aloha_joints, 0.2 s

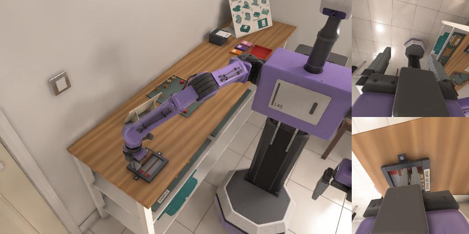R joints 105 7 -36 64 61 -59 -32, 565 -490 52, 4 0 -100, -2 -100 0, 11. L joints 146 8 26 56 19 -117 55, 573 191 469, 0 0 -100, 0 -100 0, 94. Torso joints 781. Base. Camera 1018 36 1033, -58 -40 -71, -57 82 0
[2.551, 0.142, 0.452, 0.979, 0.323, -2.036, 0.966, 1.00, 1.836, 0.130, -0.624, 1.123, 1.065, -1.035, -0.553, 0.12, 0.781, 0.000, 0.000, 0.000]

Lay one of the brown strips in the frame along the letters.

[2.551, 0.143, 0.452, 0.979, 0.323, -2.036, 0.965, 1.00, 1.838, 0.130, -0.610, 1.156, 1.076, -0.971, -0.607, 0.08, 0.781, 0.000, 0.000, 0.000]
